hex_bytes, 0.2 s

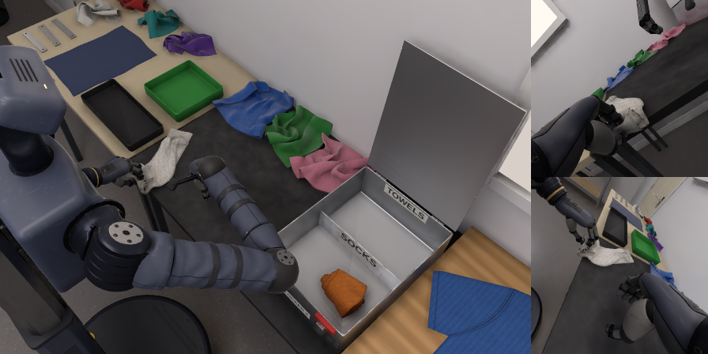R -197 1148 848, 0 100 0, -40 0 92, 50, tips 15 14 124, 21 80 125, 4 79 125, -13 80 121, -28 82 109. L -423 1244 951, 32 90 28, -68 43 -60, 4, tips 16 -41 122, 21 -61 125, 4 -60 124, -13 -57 122, -28 -59 109. Base. Camera 2062, -1 79 61, 100 1 0

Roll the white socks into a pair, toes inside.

8008008008008008007998008008008008008008008008008008008008008008007FD7EC7FB71D800804FFF800800800800800800800800800800800800800800800800800800
